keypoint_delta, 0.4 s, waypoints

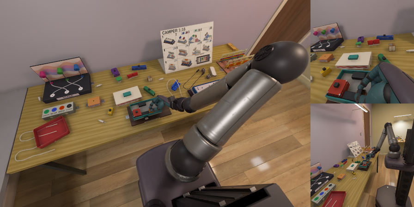R -22 647 397, -72 65 -23, -30 1 95, 1, tips 16 35 124, 16 56 126, 7 45 63, -10 43 56, -22 42 51. Base. Camera 732, 0 83 55, 100 0 0

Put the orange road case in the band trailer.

R500510500498499504501499495t502512497i502488496m500500501r500500501l501500500 B500500500
